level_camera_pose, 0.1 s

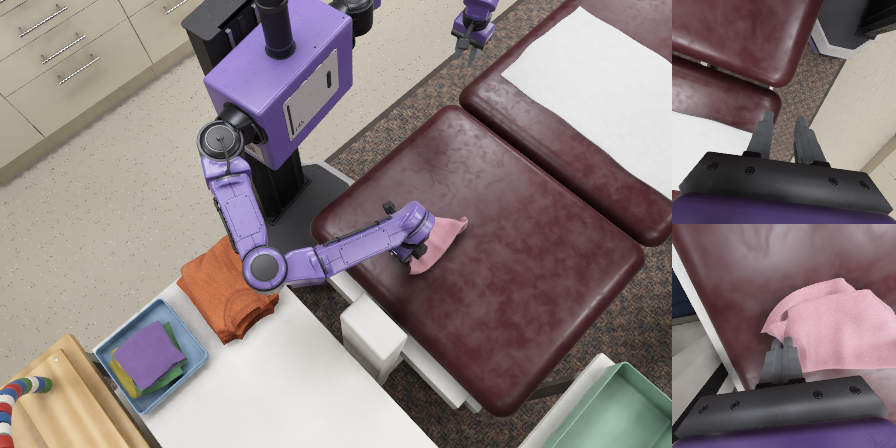R 135 1219 439, 1 100 0, 73 -1 68, 4. L 313 1082 958, 0 100 0, -80 0 60, 30. Base. Camera 2024, -3 92 40, 100 4 0
R534805360501600500573499568004 L578771490500600500420500560030 B500500500

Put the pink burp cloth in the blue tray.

R535798362500600500573500568006
